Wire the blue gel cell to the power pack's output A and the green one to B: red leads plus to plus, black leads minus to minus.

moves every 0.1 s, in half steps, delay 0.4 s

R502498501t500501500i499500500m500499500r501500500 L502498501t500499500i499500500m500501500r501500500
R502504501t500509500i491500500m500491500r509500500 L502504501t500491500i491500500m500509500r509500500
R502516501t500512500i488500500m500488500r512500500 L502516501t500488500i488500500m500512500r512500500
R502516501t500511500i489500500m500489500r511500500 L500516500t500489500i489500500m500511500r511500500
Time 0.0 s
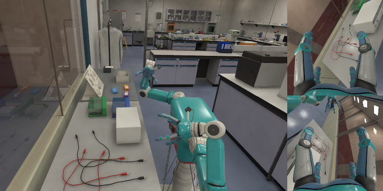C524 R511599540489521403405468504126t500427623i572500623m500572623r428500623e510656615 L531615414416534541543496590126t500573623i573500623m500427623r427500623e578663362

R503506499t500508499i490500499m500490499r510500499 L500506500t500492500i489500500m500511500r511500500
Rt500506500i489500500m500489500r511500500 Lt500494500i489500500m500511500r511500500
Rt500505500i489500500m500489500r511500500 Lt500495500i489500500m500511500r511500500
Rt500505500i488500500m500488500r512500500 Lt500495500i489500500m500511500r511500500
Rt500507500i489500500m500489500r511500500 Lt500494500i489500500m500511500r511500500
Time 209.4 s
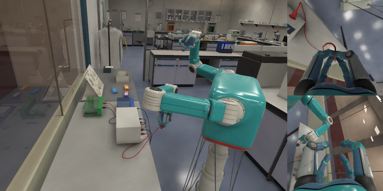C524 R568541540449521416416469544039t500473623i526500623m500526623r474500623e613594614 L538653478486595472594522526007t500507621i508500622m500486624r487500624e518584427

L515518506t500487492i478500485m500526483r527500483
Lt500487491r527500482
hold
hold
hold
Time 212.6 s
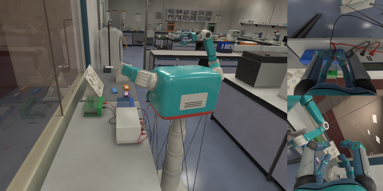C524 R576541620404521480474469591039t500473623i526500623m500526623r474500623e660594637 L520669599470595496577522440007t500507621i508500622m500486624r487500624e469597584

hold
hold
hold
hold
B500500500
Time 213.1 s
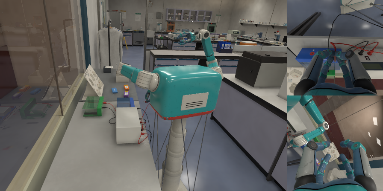C524 R574541619405521476471469590039t500473623i526500623m500526623r474500623e657594640 L518669597470595495579522443007t500507621i508500622m500486624r487500624e468597581

hold
L492504511
R506496494 L491508521501502502500
R511494487 L486514536
R503498496 L472526557
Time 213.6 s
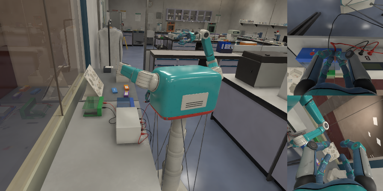C524 R573541619405520475470468590039t500473623i526500623m500526623r474500623e656594642 L517669597470595495579522443007t500507621i508500622m500486624r487500624e467597581

R496500505 L462534567
L462534567498502501500
L466534563
L466536558
L467538551t500486490i477500483m500528481r528500481
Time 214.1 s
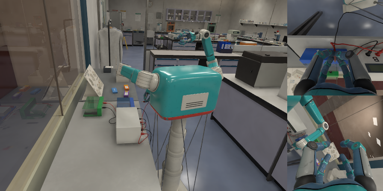C524 R574540619405521476470468590039t500473623i526500623m500526623r474500623e657594640 L515672603469595495578523442007t500507621i508500622m500486624r487500624e467599581

R497498502 L473536538t500487491i478500484m500526482r527500482
L484528521501502502500e511512503
L491520508
L497510502503500501500
L500504500
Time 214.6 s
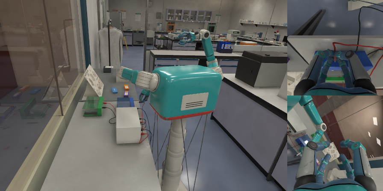C524 R574541619405521476471469590039t500473623i526500623m500526623r474500623e657594640 L503684622468595494578522441007t500507621i508500622m500486624r487500624e470605582

hold
hold
hold
L494496497
L488498495
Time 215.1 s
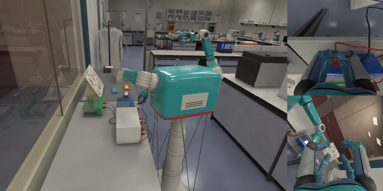C524 R573541620405521476471469590039t500473623i526500623m500526623r474500623e657594640 L501690625468594495577523441007t500507621i508500622m500486624r487500624e472608582

L488498495
L488498495
L488498495
L488498495
L491496496
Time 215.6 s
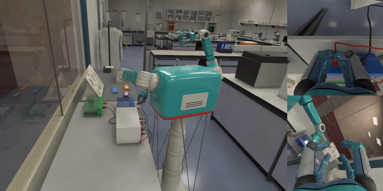C524 R573541620405521476471469590039t500473623i526500623m500526623r474500623e657594640 L500690625468594495577524441007t500507621i508500622m500486624r487500624e470608582

L492496498
L492498498
L492498498
L495496498498500501500t500486491i477500483m500528482r528500481
Lt500484489i474500480m500530478r531500478
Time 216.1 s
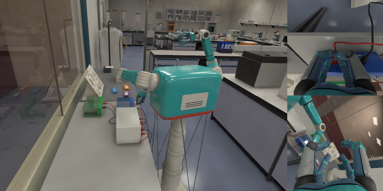C524 R573541620405521476471469590039t500473623i526500623m500526623r474500623e657594640 L496690624468594495577523441007t500507621i508500622m500486624r487500624e468608580

Lt500482487i471500477m500533475r534500474
L496498498t500481485i470500475m500534473r535500472
hold
L486498496
L478498494
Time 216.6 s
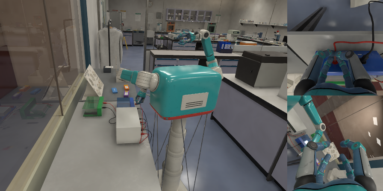C524 R573541620405521476471469590039t500473623i526500623m500526623r474500623e657594640 L495690624468595494577523440007t500507621i508500622m500487624r487500624e468608580

L471498493
L470498492
L471498493
hold
hold
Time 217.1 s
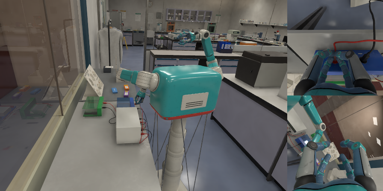C524 R574541620405521476471469590039t500473623i526500623m500526623r474500623e657594640 L494690624468595495577523440007t500507621i508500622m500487624r487500624e466607579

hold
L493498495
L498498497500498500500
L501498497500500500500
L503498498
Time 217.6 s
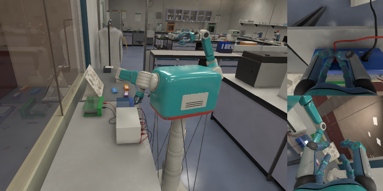C524 R573541620405520476471469590039t500473623i526500623m500526623r474500623e657594640 L491690624468595495577522440007t500507621i508500622m500487624r487500624e464607578

hold
Lt500483488i473500479m500531477r532500476
Lt500482487i472500477m500533475r534500474
Lt500481486i470500475m500534473r535500472
R502498496 Li471500476m500534474r534500473
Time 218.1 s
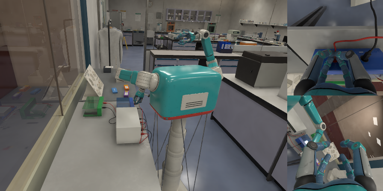C524 R573541620405521476471469590039t500473623i526500623m500526623r474500623e657594640 L491690624468595495577523440007t500507621i508500622m500486624r487500624e465607578

Lt500489491i480500484m500525482r525500482
Lt500506499i501500496m500504494r504500494
Lt500518502i516500501m500489499r489500499
L503496498t500519503i520500502m500486500r486500500
L506492499t500518503i519500503m500485502r484500502
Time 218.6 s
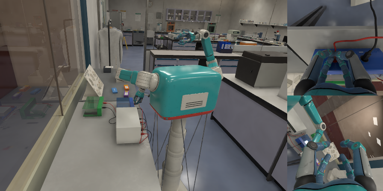C524 R573541620405521476471469590039t500473623i526500623m500526623r474500623e657594640 L491690624468595495577523440007t500507621i508500622m500486624r487500624e465607578

L507488501t500507501i509500501m500492501r492500501
L509480500t500501500m500498500r498500500
L511470499
L509452495i499500500m500501500e498470505
L503432489e488456500
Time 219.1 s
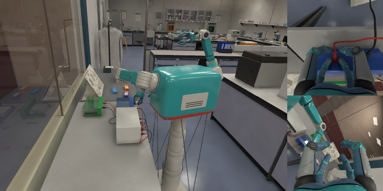C524 R573541619405521476471469590039t500473623i526500623m500526623r474500623e657594640 L492689623468595495577523440037t500525623i524500623m500475623r476500623e465607578

L486416476e468448484
L468410460e449440467
L454408448e441434453
L448410440498500501500
L447416443
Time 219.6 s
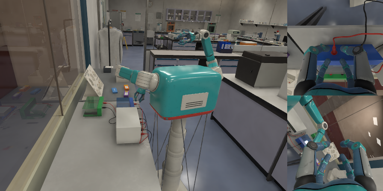C524 R573541620405521476471469590039t500473623i526500623m500526623r474500623e657594640 L494679623468595495577523440040t500527623i527500623m500473623r473500623e464600579

L452430447
L463444459
L473460469
L486480483
L495492496
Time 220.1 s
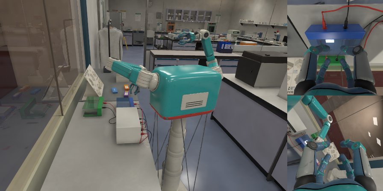C524 R573541619405521476471469590039t500473623i526500623m500526623r474500623e657594640 L484657611468595495577523440040t500526623i526500623m500473623r473500623e448584565

hold
hold
hold
hold
hold
